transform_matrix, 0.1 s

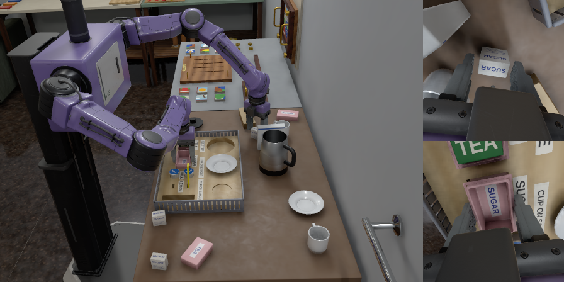R 341 4 48, 0 0 -100, 99 12 0, 55. L 598 226 45, 0 0 -100, -84 54 0, 54. Base. Camera 651 -1191 937, -14 82 -56, 99 13 -5
right matrix: -0.121 0.993 -0.002 0.341 0.993 0.121 0.001 0.004 0.001 -0.002 -1.000 0.048; gripper: 0.055
left matrix: -0.539 -0.842 -0.001 0.598 -0.842 0.539 -0.003 0.226 0.003 -0.001 -1.000 0.045; gripper: 0.054
base: 0.000 0.000 0.000

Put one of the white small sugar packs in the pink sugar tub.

right matrix: -0.121 0.993 -0.003 0.341 0.993 0.121 0.000 0.004 0.000 -0.003 -1.000 0.048; gripper: 0.053
left gripper: 0.038
